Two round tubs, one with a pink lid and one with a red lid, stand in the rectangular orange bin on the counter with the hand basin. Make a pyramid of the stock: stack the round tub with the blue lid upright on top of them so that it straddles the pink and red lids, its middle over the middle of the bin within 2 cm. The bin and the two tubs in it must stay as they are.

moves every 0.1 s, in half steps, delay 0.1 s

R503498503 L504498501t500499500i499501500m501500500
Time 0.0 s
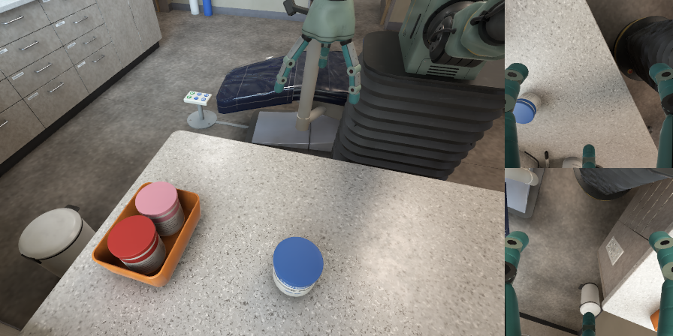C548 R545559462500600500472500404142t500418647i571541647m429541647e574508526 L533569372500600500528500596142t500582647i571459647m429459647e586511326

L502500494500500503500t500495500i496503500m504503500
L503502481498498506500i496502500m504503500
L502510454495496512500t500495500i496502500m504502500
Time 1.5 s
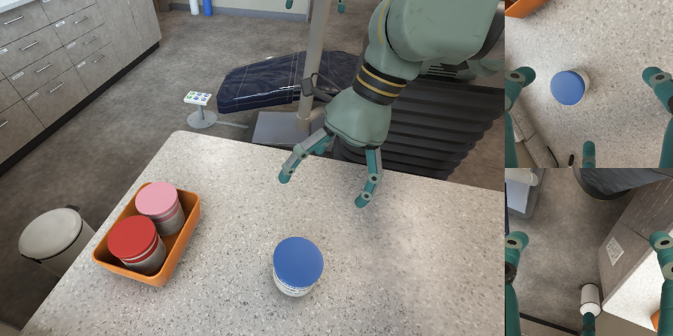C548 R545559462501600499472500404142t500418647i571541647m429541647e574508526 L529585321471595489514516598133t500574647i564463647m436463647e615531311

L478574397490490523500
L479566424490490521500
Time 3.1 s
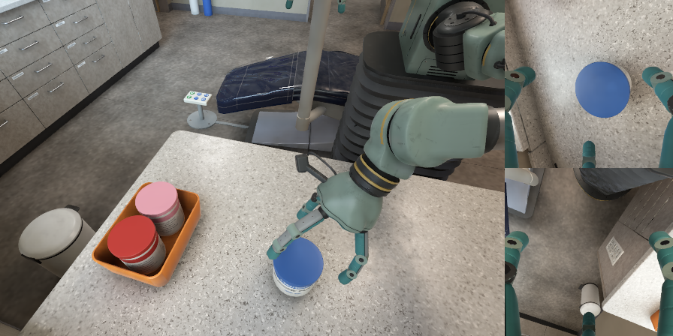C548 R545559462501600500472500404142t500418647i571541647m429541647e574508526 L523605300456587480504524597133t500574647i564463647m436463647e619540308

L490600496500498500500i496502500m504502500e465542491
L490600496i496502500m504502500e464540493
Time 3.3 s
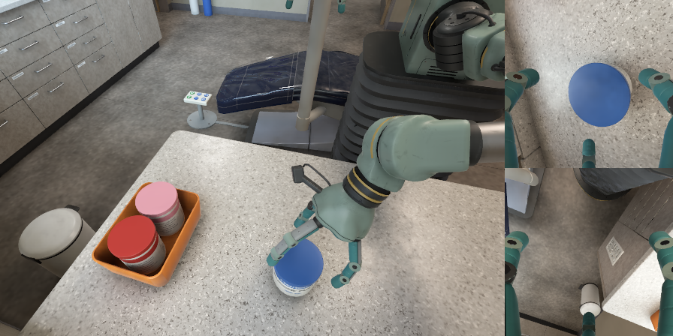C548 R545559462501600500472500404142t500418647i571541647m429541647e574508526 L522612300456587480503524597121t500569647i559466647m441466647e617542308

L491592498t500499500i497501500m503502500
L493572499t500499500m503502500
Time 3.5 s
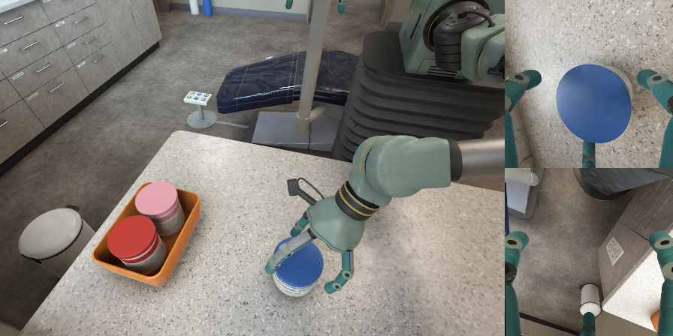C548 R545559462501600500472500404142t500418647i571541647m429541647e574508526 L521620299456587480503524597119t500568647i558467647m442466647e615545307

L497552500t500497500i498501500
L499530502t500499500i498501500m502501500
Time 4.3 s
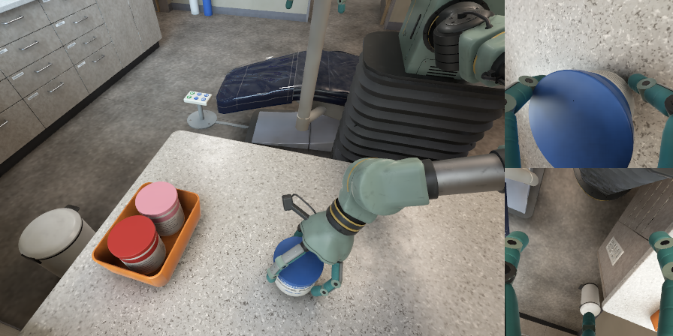C548 R545559462501600500472500404142t500418647i571541647m429541647e574508526 L520629299456587479503524597090t500556647i545474647m456475647e610548307

Lt500475496i471516493
Li475514495m532518491
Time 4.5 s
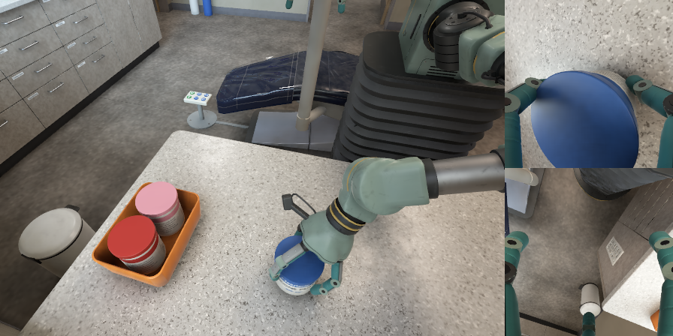C548 R545559462501600500472500404142t500418647i571541647m429541647e574508526 L520628299456588479503524597085t500555647i540477645m456475647e610548307

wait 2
L503488500m532519491
L503472500
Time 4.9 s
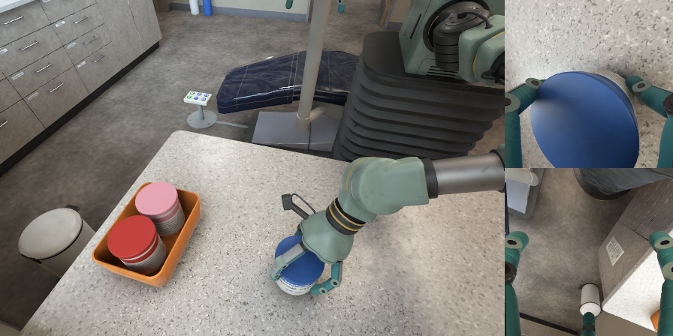C548 R545559462501600500472500404142t500418647i571541647m429541647e574508526 L520628299457588480503524597085t500554647i540477645m456475647e610548307

L503442500
L502410501i481511496m530520491
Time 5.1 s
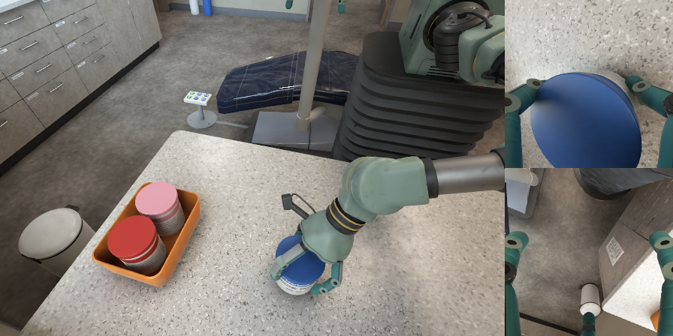C548 R545559462501600500472500404142t500418647i571541647m429541647e574508526 L520628299457588480503524597084t500554647i539477645m456475647e610548307

L495378506e519478503
L487356509m529522490
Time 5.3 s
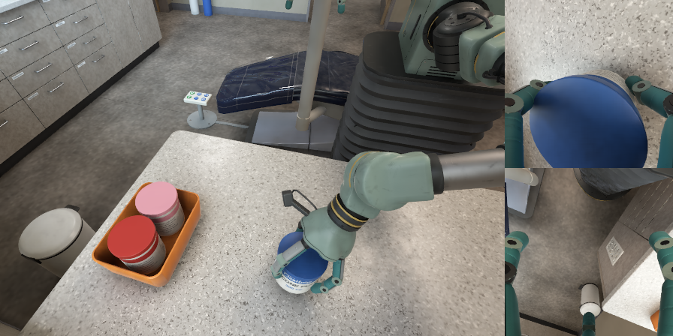C548 R545559462501600500472500404142t500418647i571541647m429541647e574508526 L520623299457588479503524597081t500554647i536479645m457474647e612547307

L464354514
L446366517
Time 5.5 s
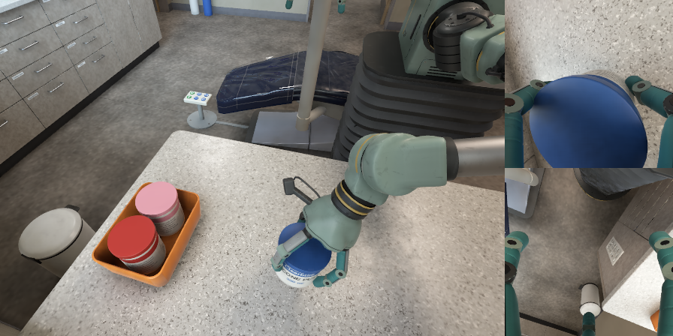C548 R545559462501600500472500404142t500418647i571541647m429541647e574508526 L519614299456587479503524597081t500554647i536479646m457475647e613545307

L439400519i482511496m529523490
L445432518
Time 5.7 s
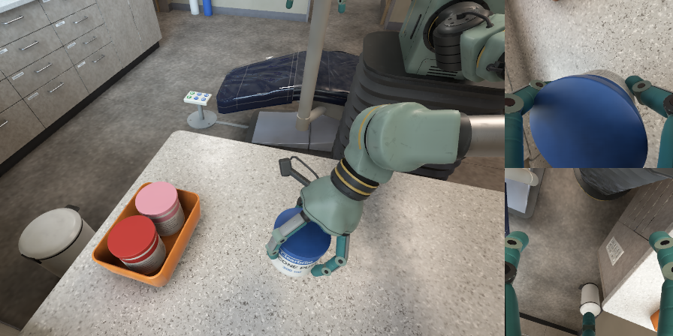C548 R545559462500600500472500404142t500418647i571541647m429541647e574508526 L516603300456587479503525597081t500554647i536479646m457475647e612543308

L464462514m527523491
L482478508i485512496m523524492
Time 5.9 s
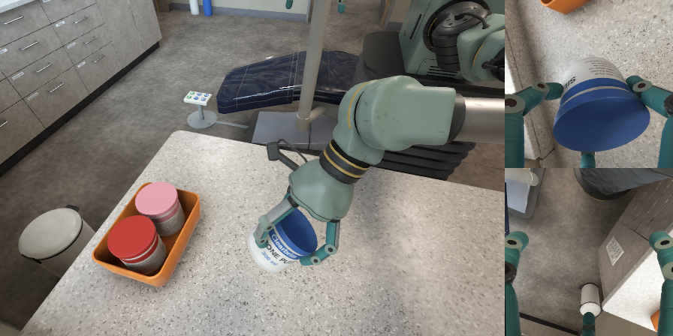C548 R545559462501600500472500404142t500418647i571541647m429541647e574508526 L511597302456588479503524597079t500555647i534478646m461475646e607543308

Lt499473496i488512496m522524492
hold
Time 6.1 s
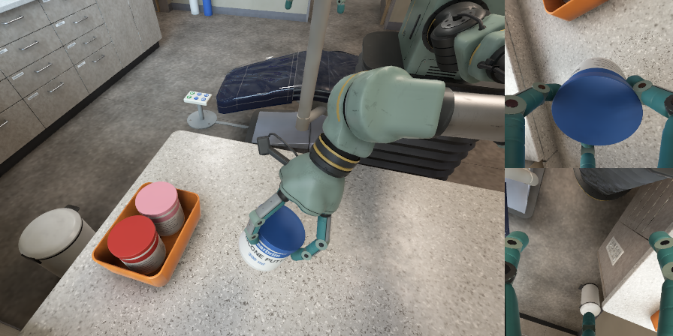C548 R544559462501600500472500404142t500418647i571541647m429541647e574508526 L508596302457588479503524597078t500555647i533478646m461476646e605544308

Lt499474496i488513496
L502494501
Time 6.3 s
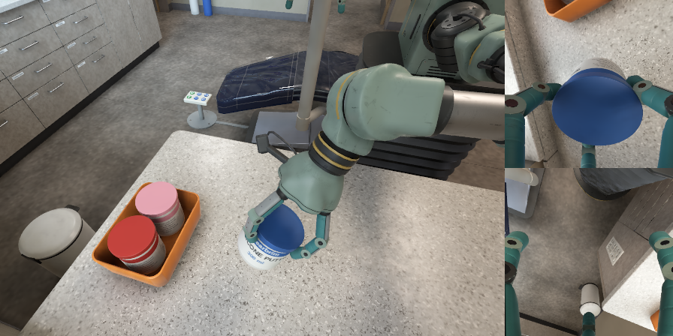C548 R545559462501600500472500404142t500418647i571541647m429541647e574508526 L508595302456588479503524597078t500555647i534478646m460476647e605544308

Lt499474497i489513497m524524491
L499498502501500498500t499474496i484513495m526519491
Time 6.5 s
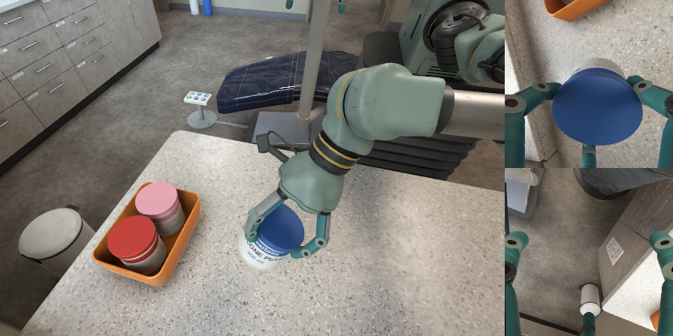C548 R545559462501600500472500404142t500418647i571541647m429541647e574508526 L508595302456588479503524597079t500554646i537478647m458480647e604544308

L497500503501500496500
L492508503504500490500t499476496i481514494m528515491
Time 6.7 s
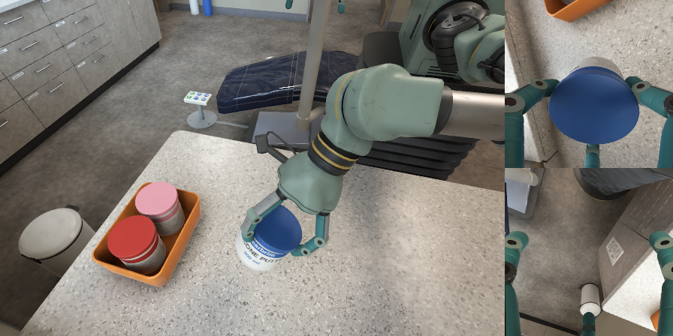C548 R545559462501600500472500404142t500418647i571541647m429541647e574508526 L508595302456588479503524597080t500553646i539479647m457482646e604544308

L485514505503500484500
L475524507505500476500
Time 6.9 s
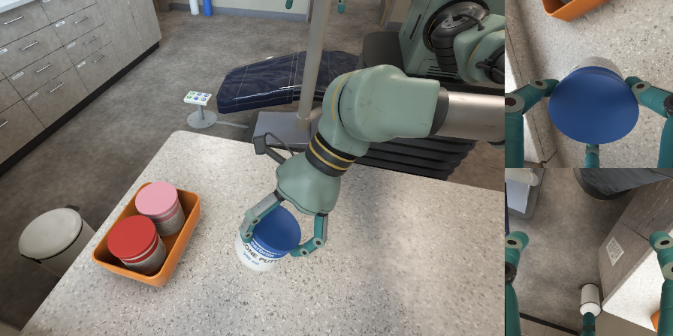C548 R545559462501600500472500404142t500418647i571541647m429541647e574508526 L507596302458589480503524597079t500553646i539478647m458482646e603545308

L467534508506500468500
L461546509510500461500t499476497i481515495m527516492
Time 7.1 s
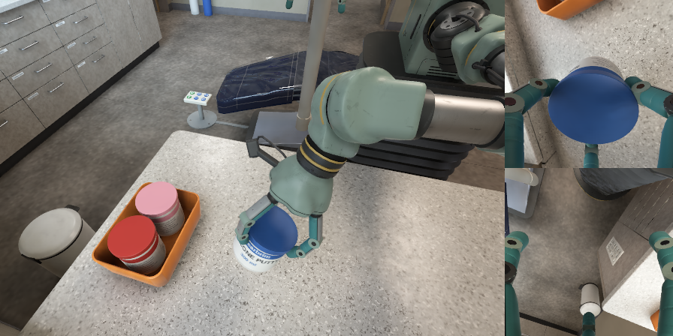C548 R545559462501600500472500404142t500418647i571541647m429541647e574508526 L506598303463591481504522597079t500553646i539479647m459481646e598546309

L461556509511500457500
L465564510514500454500e361612551
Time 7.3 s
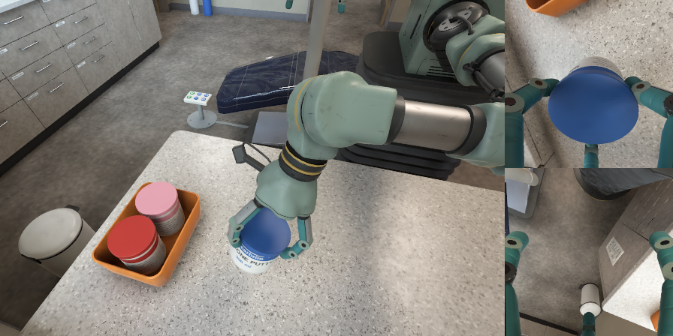C548 R545559462501600500472500404142t500418647i571541647m429541647e574508526 L503601303471594482507520598079t500553646i539479647m459481646e590551310

L473564513512500455500
L480556514510500467500
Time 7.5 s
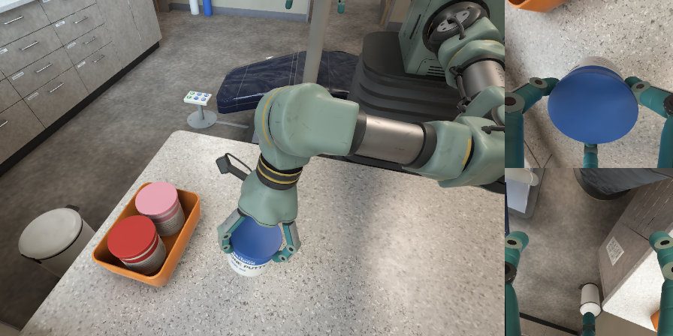C548 R545559462501600500472500404142t500418647i571541647m429541647e574508526 L500606303482597485509516598079t500553646i540479647m460480647e580561313

L485546514504500480500
L492536509e467512519
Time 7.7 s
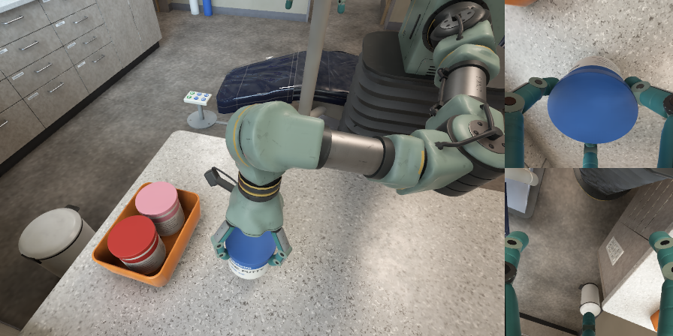C548 R545559462501600500472500404142t500418647i571541647m429541647e574508526 L498612304493599489510512599079t500553647i541479647m460480647e572566317

L498530506
L500522503
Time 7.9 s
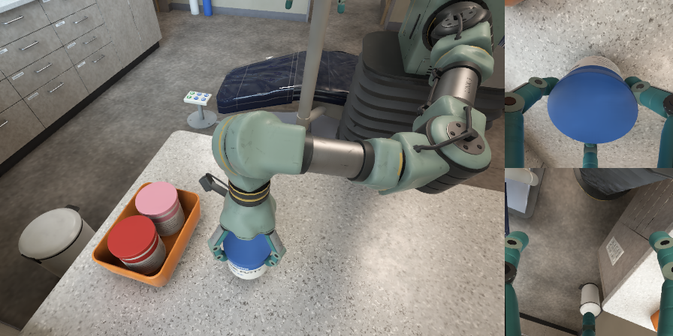C548 R545559462501600500472500404142t500418647i571541647m429541647e574508527 L497615305497599490511511599079t500553647i541479647m460480647e569568319

L502516501
L502512501
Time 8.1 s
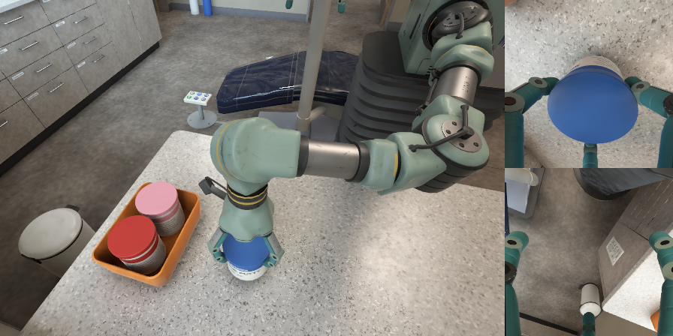C548 R545559462501600500472500404142t500418647i571541647m429541647e574508527 L497618305497599489511511599079t500553647i541479647m460480647e568568319

L503510503
L503508503
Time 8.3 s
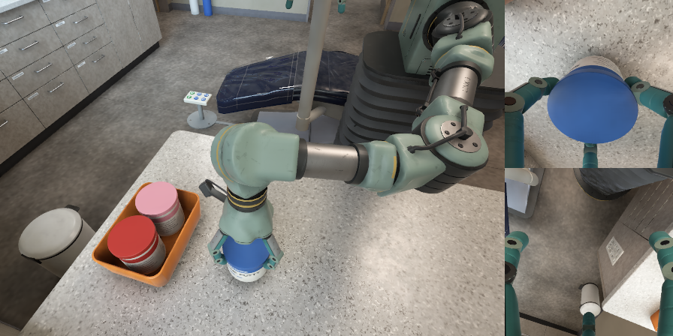C548 R545559462501600500472500404142t500418647i571541647m429541647e574508526 L496619305497599489511511599079t500553647i541479647m460480647e568568319

L506506502
hold
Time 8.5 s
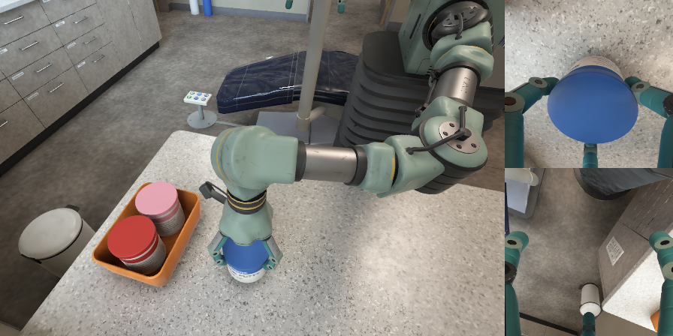C548 R545559462501600500472500404142t500418647i571541647m429541647e574508526 L496620305497599489511511599079t500553647i541479647m460480647e568568319

hold
Lt499476497i479515494
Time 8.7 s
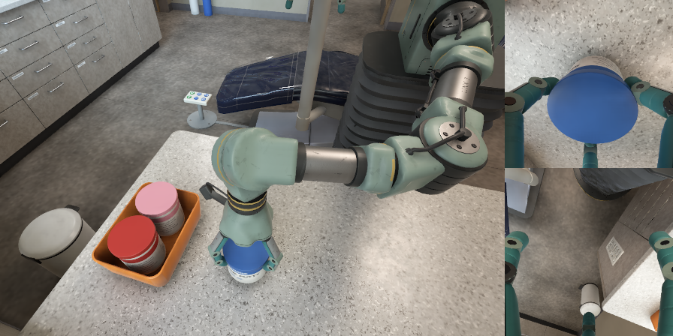C548 R545559462501600500472500404142t500418647i571541647m429541647e574508526 L497621305497599489511511599079t500553646i541479647m460480647e569568319

hold
hold
L503500503t499488499i489508498m513509497
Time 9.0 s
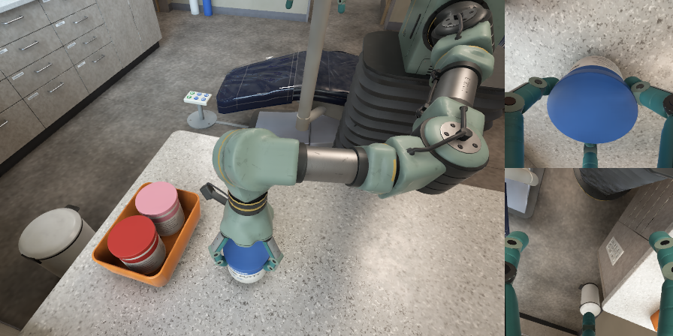C548 R545559462501600500472500404142t500418647i571541647m429541647e574508526 L497621305497599490510511599079t500552647i541479647m460480647e569568319

Lt500501500i499500500m500501500
Lt500502500i501499500m499499500
Lt500503500i502499500m498499500
Lt500503500i503499500m497499500
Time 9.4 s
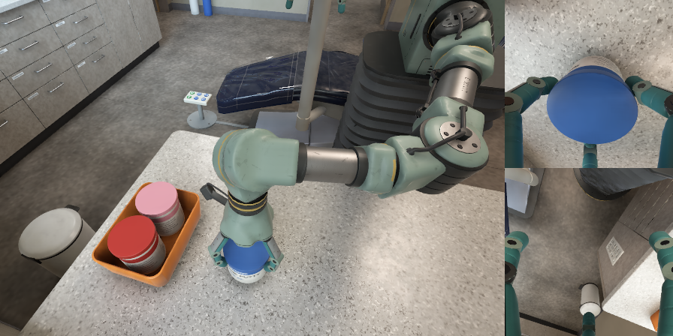C548 R545559462501600500472500404142t500418647i571541647m429541647e574508526 L497621305497599490511511599084t500555646i543478647m459478647e569569319

Lt500507500i509495500m490494500
Lt500504500i508494499m491494500
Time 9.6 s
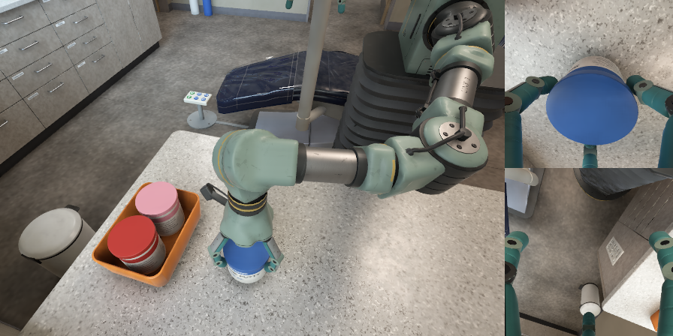C548 R545559462501600500472500404142t500418647i571541647m429541647e574508526 L497621305497599489511511599087t500557646i544477647m457478647e569569319

Lt500501500i505495499m494495500
Lt500497500m499497500
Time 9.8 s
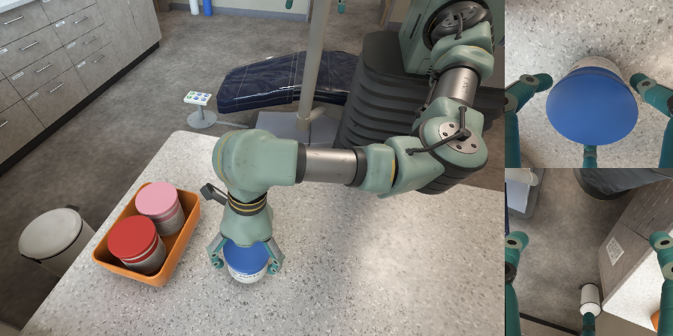C548 R545559462501600500472500404142t500418647i571541647m429541647e574508526 L497622305497599489511511599099t500560647i550473647m450473647e569569319

Li500499500
L503498500499500504500t500505500i505496500m495496500
L504500501496500510500
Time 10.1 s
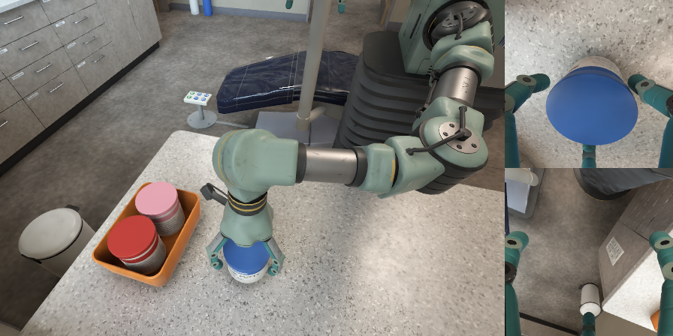C548 R545559462501600500472500404142t500418647i571541647m429541647e574508526 L497621305497599489511511599099t500558647i550471647m450471647e569569319

L504506501494500519500
L506512502492500528500
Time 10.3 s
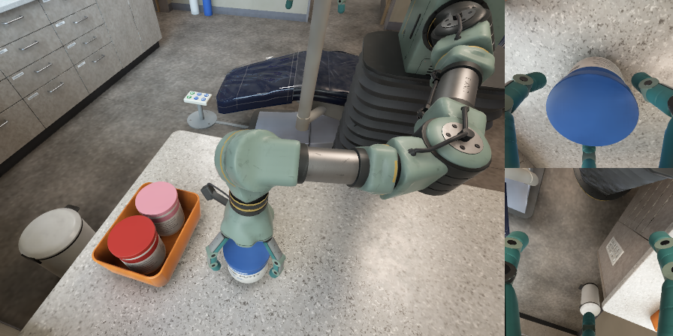C548 R545559462501600500472500404142t500418647i571541647m429541647e574508526 L497622305495599488510512599109t500563647i554469647m446469647e569569319

L506520505491500535500
L505526507491502537500
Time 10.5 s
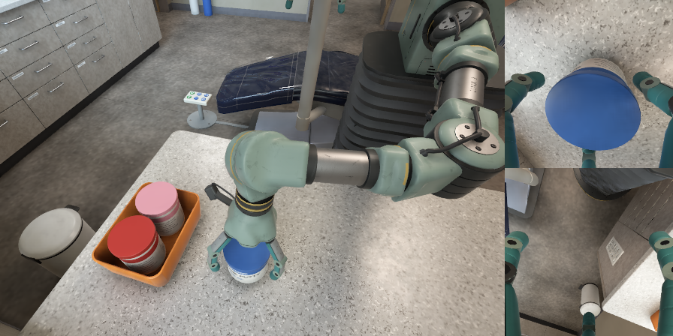C548 R545559462501600500472500404142t500418647i571541647m429541647e574508526 L497623305488598486509515598111t500564647i555468647m445468647e573568316

L505526510492502540500
L505526510492502540500
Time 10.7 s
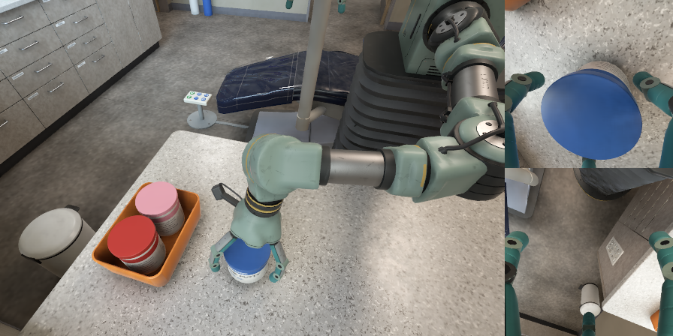C548 R545559462501600500472500404142t500418647i571541647m429541647e574508526 L496625305479596484508519598111t500564647i555468647m445468647e579564314

L506520508493500539500
L506516508494500534500
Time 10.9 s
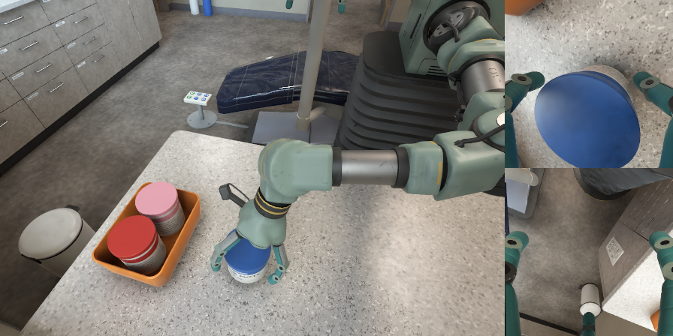C548 R545559462501600500472500404142t500418647i571541647m429541647e574508526 L496627305472594482507521597111t500564647i555468647m445468647e583560312

L506510505496500526500
L505504504498502517500
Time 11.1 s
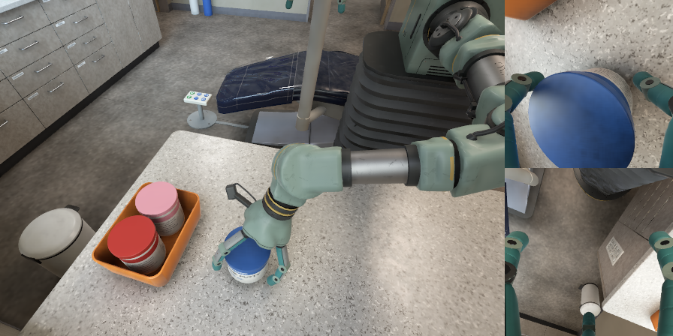C548 R545559462501600500472500404142t500418647i571541647m429541647e574508526 L496629305461590480504524597111t500564647i555468647m445468647e586555311

hold
hold
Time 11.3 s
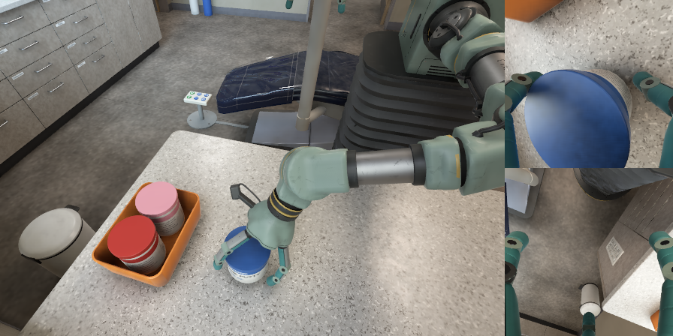C548 R545559462501600500472500404142t500418647i571541647m429541647e574508526 L496629306457588479504525597111t500564647i555468647m445468647e588553310

hold
L503496503
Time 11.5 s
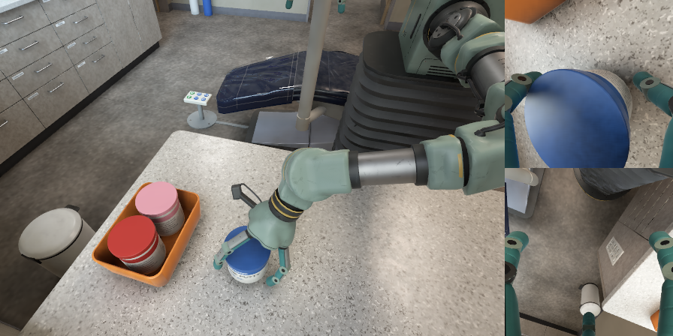C548 R545559462501600500472500404142t500418647i571541647m429541647e574508526 L496629306456588480504524597111t500564647i555468647m445468647e588552310

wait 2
Lt500491500i496502500m504502500
hold
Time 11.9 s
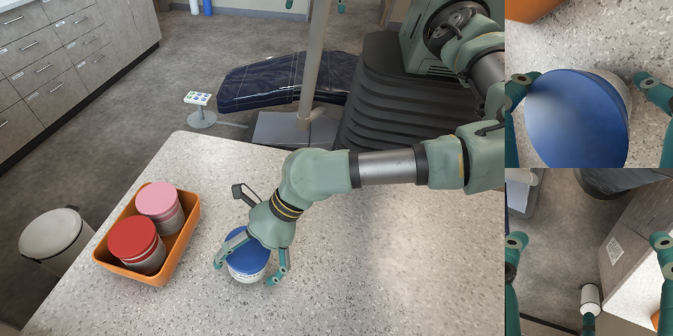C548 R545559462501600500472500404142t500418647i571541647m429541647e574508526 L496629306456588480504524597111t500564647i555468647m445468647e588552310

Lt500493500i496503500
Lt500499500i501500500m504502500
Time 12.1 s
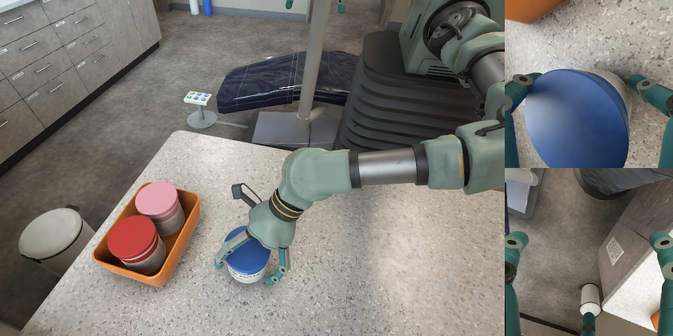C548 R545559462501600500472500404142t500418647i571541647m429541647e574508526 L496629306456588480504524597102t500556647i553469647m448470647e588552310

Lt500501500m504502500
Lm504502500
Lt500499500m504502500
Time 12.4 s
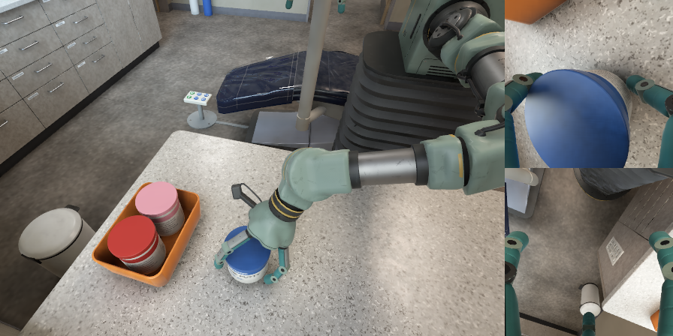C548 R545559462501600500472500404142t500418647i571541647m429541647e574508526 L496629306456588480504524597101t500556647i554469647m450471647e588552310

Lt500497500m504502500
Lm504503500
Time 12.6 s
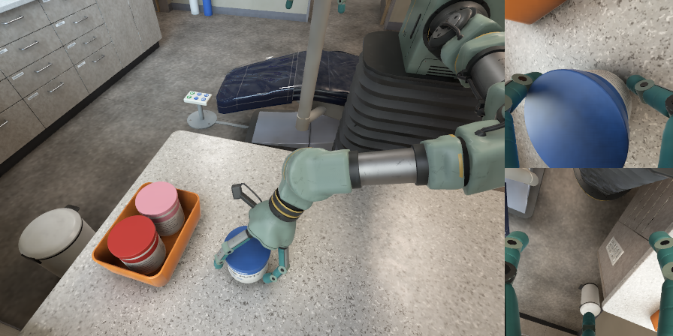C548 R545559462501600500472500404142t500418647i571541647m429541647e574508526 L496629306456588480504524597100t500556647i554469647m453472647e588552310

Lm504503500
Lm500501500
Lt500498500
Lm499500500
Lt500497500i492505501m508505499
Lt500485499i477513499m523513496
